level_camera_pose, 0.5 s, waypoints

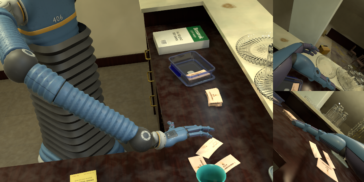R 94 968 1025, 44 87 22, 83 -49 26, 92, tips 126 40 80, 25 135 133, 5 158 130, -13 136 132. L 205 498 1547, 57 34 -75, -76 -13 -64, 116, tips 15 27 139, 23 -111 142, 6 -111 142, -11 -111 137. Camera 1755, -6 55 83, 99 11 0
R524742506544587522583451526092t500500500i500500500m500500500r500500500 L551625637557534425424487436116t500500500i500500500m500500500r500500500

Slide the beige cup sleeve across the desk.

R525758506542588521583453531092m500499500
